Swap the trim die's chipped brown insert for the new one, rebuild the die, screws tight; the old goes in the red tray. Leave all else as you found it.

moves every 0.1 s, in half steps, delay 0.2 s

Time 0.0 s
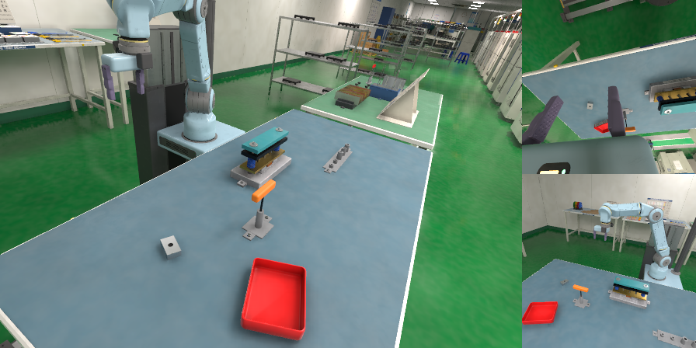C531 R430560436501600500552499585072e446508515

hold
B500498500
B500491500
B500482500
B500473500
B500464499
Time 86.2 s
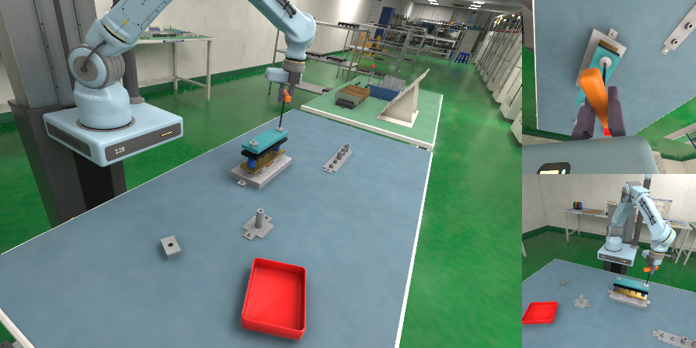C531 R531565473499600501597501524017e459478463

R494506503498384502500
R492506503496384502500
R492506501496382502500
R492506499498382500500
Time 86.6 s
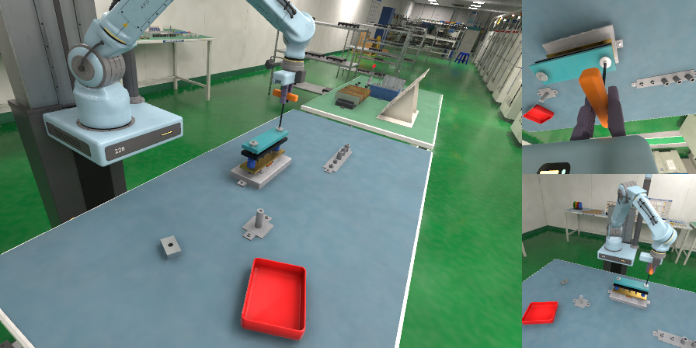C531 R530564475499600500544501590017e459479457

R492506497498384500500e500506464
R493506495498388500500e500508466
R493506493498388500500
R493506493498390498500
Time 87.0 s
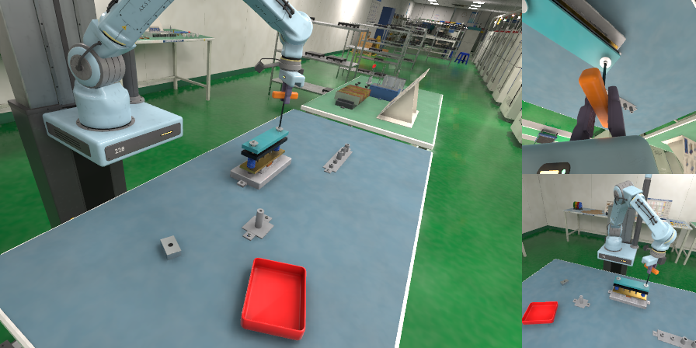C531 R528564476500600499461501592017e459480451

R495506492498390498500
R497506490498390500500e502514464
R499506490498392500500e504516463
R501506490500394498500e504516465
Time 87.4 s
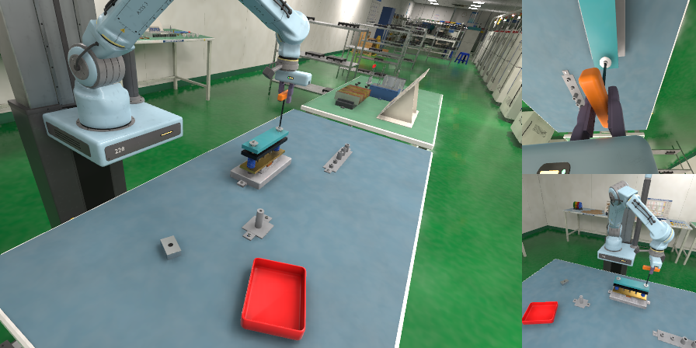C531 R527564475502600499406502534017e459481445

R501506490500396498500e504518467
R503506492500396500500e508524463
R505506491500396500500e510526463
R505506493500398500500e513536456
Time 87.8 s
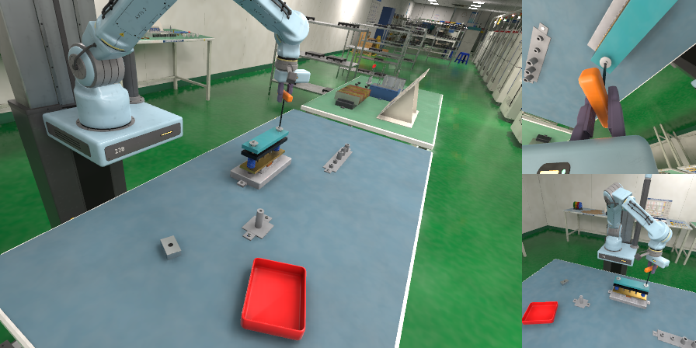C531 R526564473502600500409502458017e459484437

R506506495500400500500e518556442
R506500495502434500500e515546454
R502490498502480500500
R500488500502502500500
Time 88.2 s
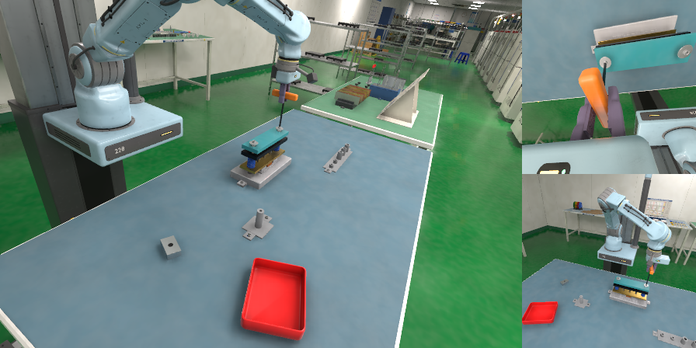C531 R527564472501600500462501408017e462491429

R500492502
R502500500500502500500
hold
hold
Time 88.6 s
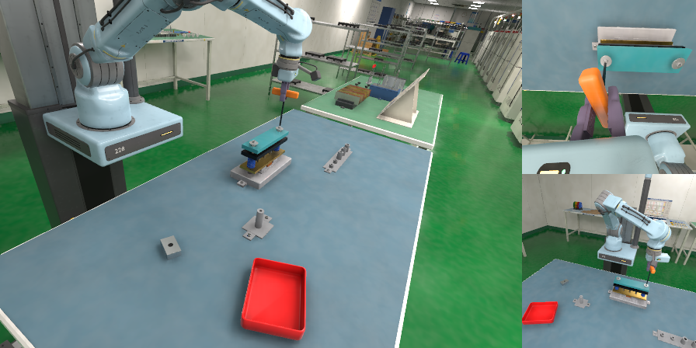C531 R527563472501600502470502405017e462493426

R499482494
R499468488500504500500
R495470472500534500500e481486490
R495486454500566502500
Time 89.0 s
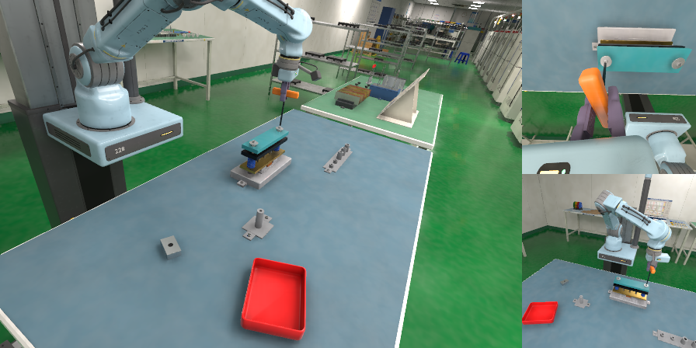C531 R527562472501600502469502405017e461492426

R495500438502590502500
R493508434502604500500
R493514434502608500500e475490477
R493514434502608502500e479494478
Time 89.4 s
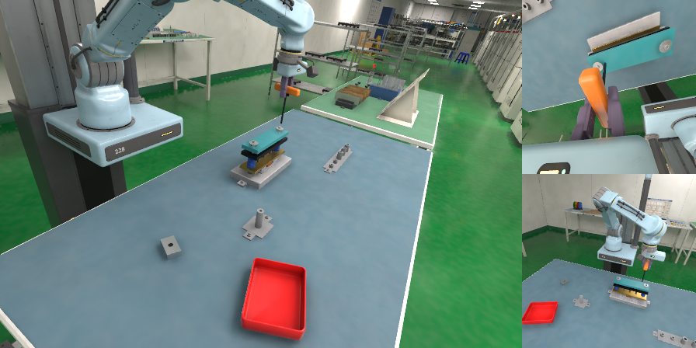C531 R526558463501600502432502427017e456489423

R493514434502608502500e480492482
R493514434500610502500e480490486
R492514432500612502500e483492490
R493514434500608502500e483492492
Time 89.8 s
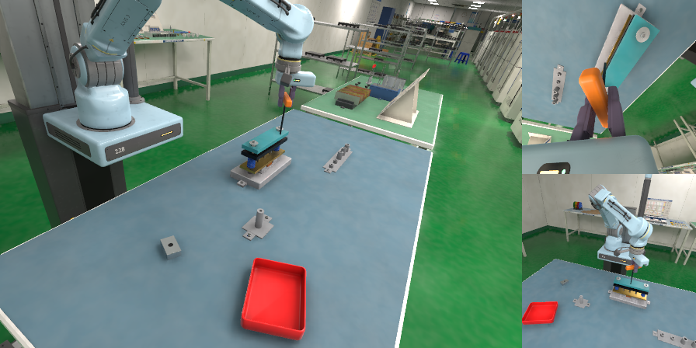C531 R524561449501600502400501499017e451487419

R492512432500610502500e485492492
R492514432500610502500e487494493
R493514434500608502500e491496495
R493514434500610502500
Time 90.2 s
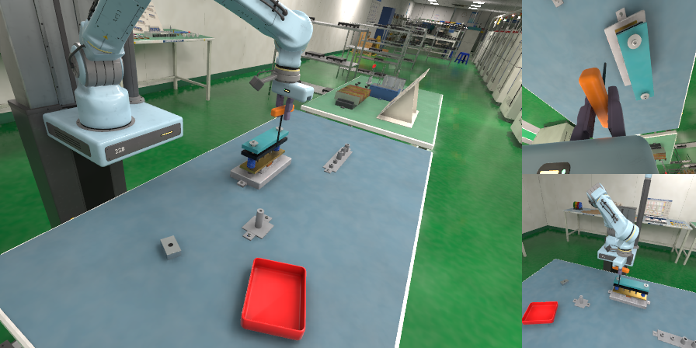C531 R522564434501600501432500573017e448485417

R493514434500610502500
R493514434500610502500
R492514432500612502500e497502494
R493514434500608500500e499506492
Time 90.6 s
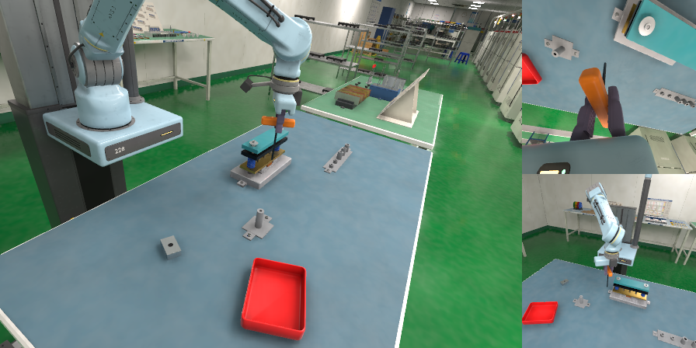C531 R521567420500600501506499600017e446485416

R493514434500608502500e503508494
R493514436500608502500e506508497
R493514434498608502500e508510497
R493514434498610502500e509512495
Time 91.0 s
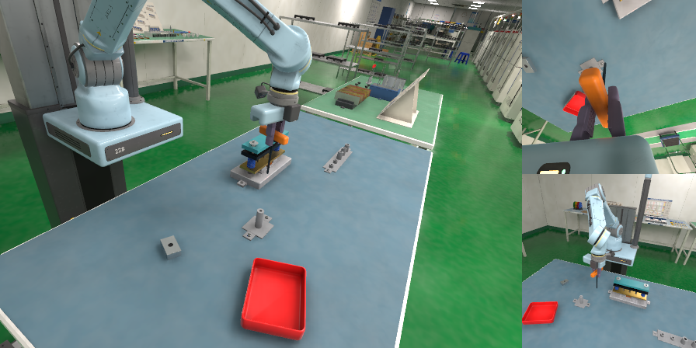C531 R519570406500600501578499562017e446486415

R493514434500608502500
R493514438500600500500
R495516452500576500500
R497520472500548500500
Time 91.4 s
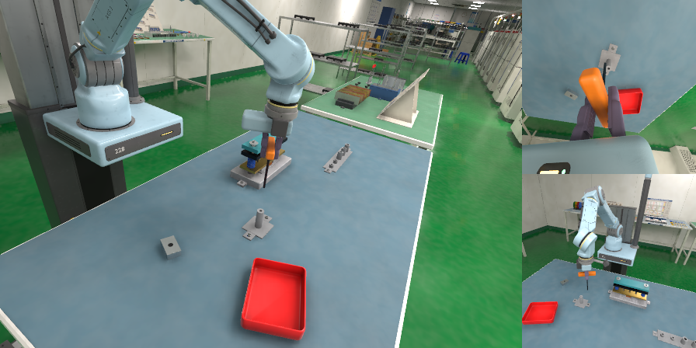C531 R517573392499600501599501486017e448488414

R498524486500524500500
R499526492
R500518496
R500508498
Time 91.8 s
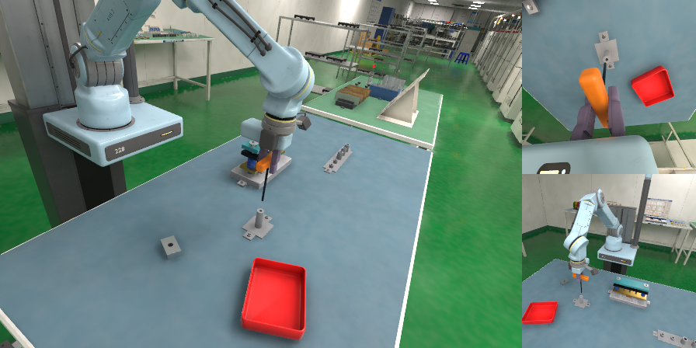C531 R517578384499600502585502447017e450491412

hold
R500502500
hold
hold
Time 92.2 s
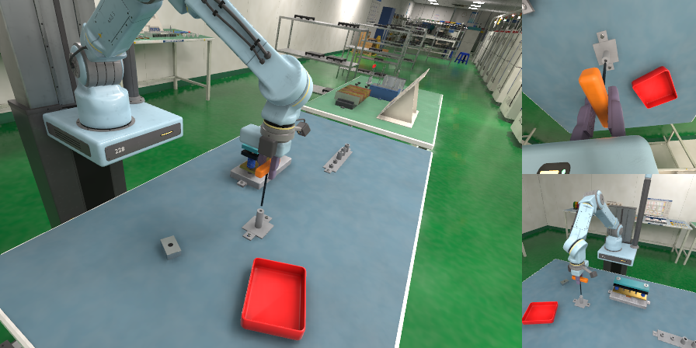C531 R516580384499600502585502447017e451492412

hold
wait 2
R498510500
R498520500498500500500
R500524500
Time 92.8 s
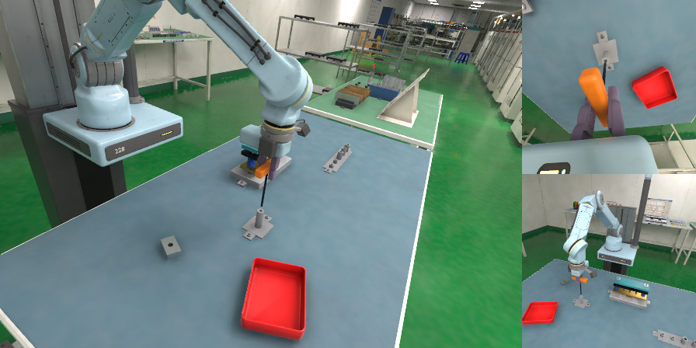C531 R517581384499600502585502447017e451492412

R500522500
R500516500
hold
hold
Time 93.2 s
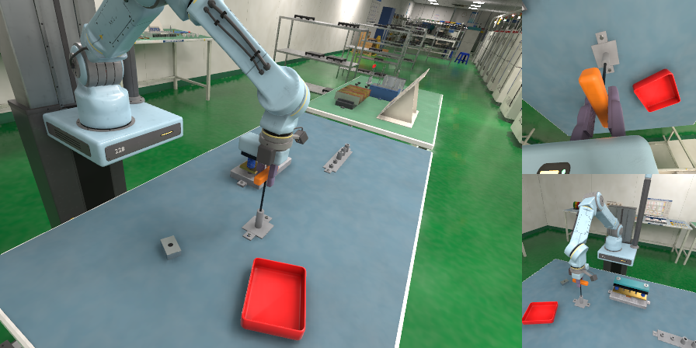C531 R516586384499600501585501447017e452494411

hold
R500512500
R500526500
R500540500e506522485
R498546500
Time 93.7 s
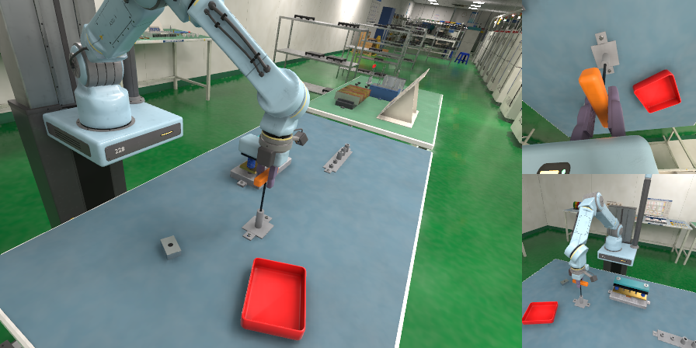C531 R516587384499600501585501447017e452495411

R498538500
R500522500
R500508500
R500502500
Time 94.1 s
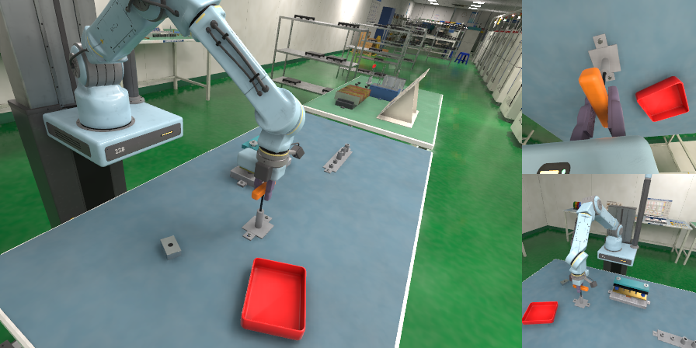C531 R516595384499600501585501447017e454499408

hold
hold
R500502500500500500515
hold
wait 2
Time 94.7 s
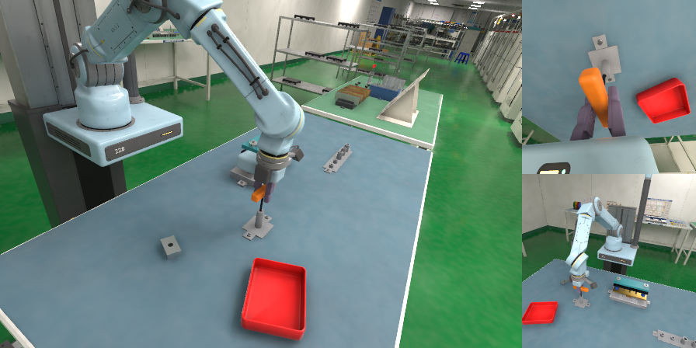C531 R516596384499600501585501447017e454500408

hold
hold
R502492498
R504480498
R506456497
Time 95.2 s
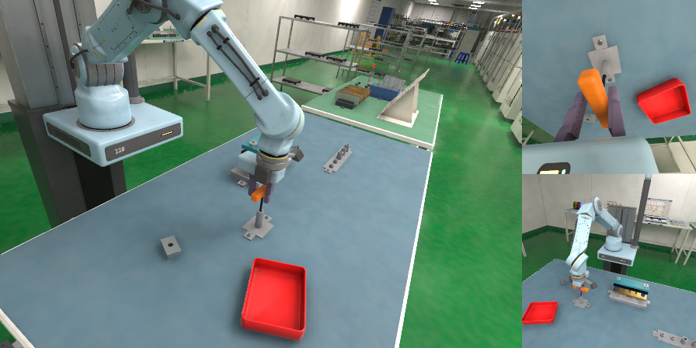C531 R516597384499600501585501447032e454500408

R504428500
R500412504
R501410510
R504426532500500500534
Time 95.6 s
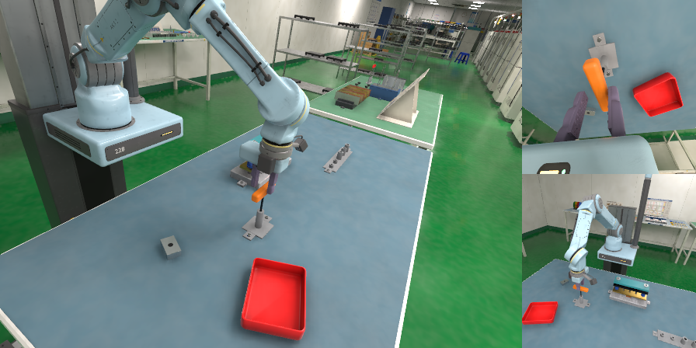C531 R517587383499600501585501447032e453496410

R507446564
R508468590e495464541
R509488600e498470540
R512500603
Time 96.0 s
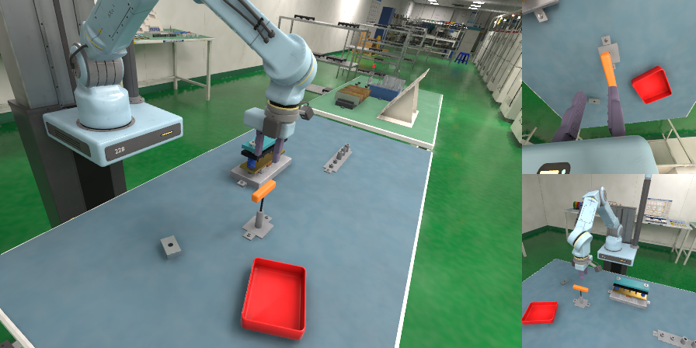C531 R518571391499600501585501447039e449486418

R512504605
R512504607
R509506602
R510508606
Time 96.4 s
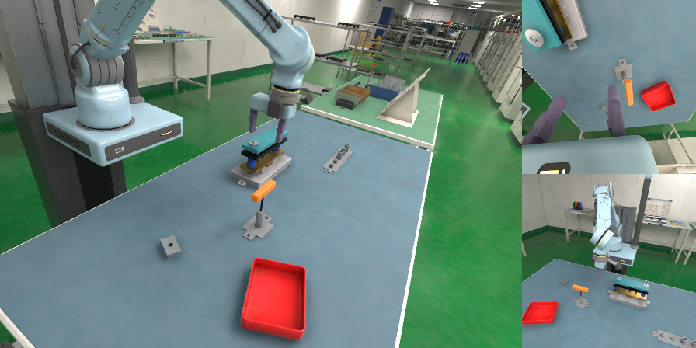C531 R520570413499600501585501447066e451481427

R510506604500500498500e513492543
R509510602e515498543
R508518594e519504540
R509534578500500500500e524512534
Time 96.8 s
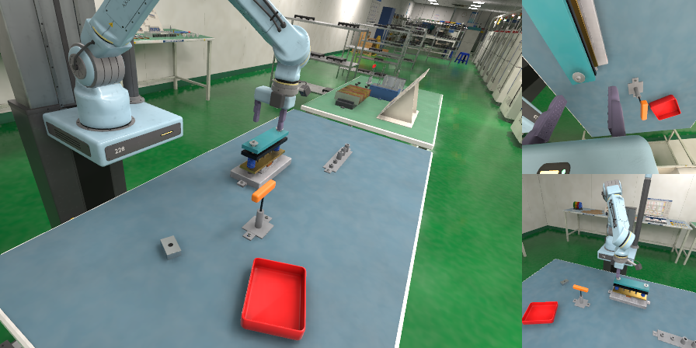C531 R523571435499600500585501447066e453478438

R506550552e528520519
R503554526
R501540508
R498526502
